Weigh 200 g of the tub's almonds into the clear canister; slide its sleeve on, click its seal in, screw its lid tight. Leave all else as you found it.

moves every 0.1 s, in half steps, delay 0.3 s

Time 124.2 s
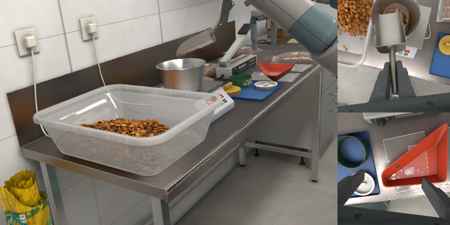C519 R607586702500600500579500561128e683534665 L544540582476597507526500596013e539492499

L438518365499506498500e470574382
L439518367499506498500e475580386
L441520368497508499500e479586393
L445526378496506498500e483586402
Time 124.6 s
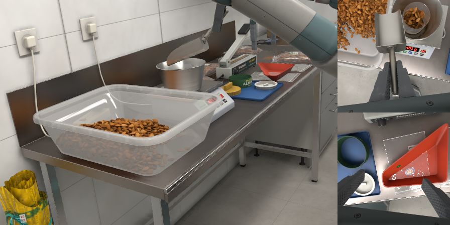C519 R607586702500600500579500561128e682534665 L535543562475597508530499595013e534500480

L449536392496506498500e486586417
L458552415498504497500e488582433
L468568440498504497500e488576448
L478584462498502497500
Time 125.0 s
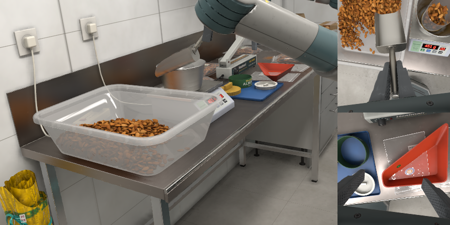C519 R607586702500600500579500561128e682534665 L525547542477597509534500594013e530514461

L487596482497500495500
L491606494497500495500
L494610502497500495500
L495612503499500496500
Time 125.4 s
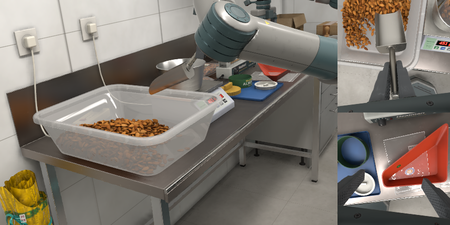C519 R607586702500600500579500561128e682534665 L519558533479597508535500593013e528527451

L497612502499500496500e494548487
L494612502499500496500e495544486
L492608503
L485600506502500503500
